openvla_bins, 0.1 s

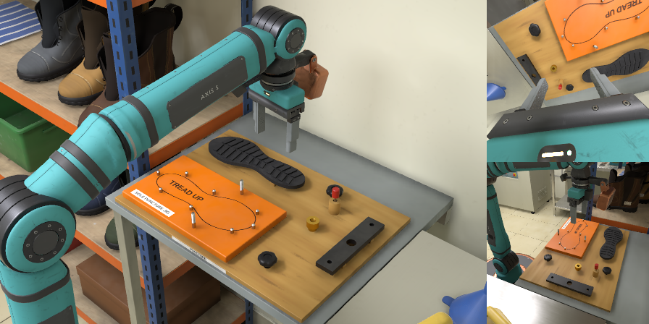R 64 -52 1348, 1 81 58, -65 -44 62, 82. Camera 981, -1 -81 -58

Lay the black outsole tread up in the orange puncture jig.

126 129 145 128 104 111 190
